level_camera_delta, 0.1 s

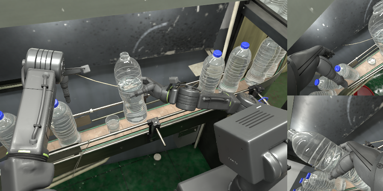R -43 640 567, -98 0 -17, -17 26 95, 74, tips 2 1 104, 18 88 104, 3 87 104, -11 89 102, -24 89 85. L -228 530 468, 0 100 0, 37 0 -93, 81, tips 13 10 103, 18 -89 104, 3 -90 105, -11 -90 102, -24 -88 86. Camera 1842, 0 77 64, 100 0 0

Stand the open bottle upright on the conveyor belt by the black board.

R515503524512507503485t510538498i499477504m500482500r500494501l500500500 L500500499500500500500
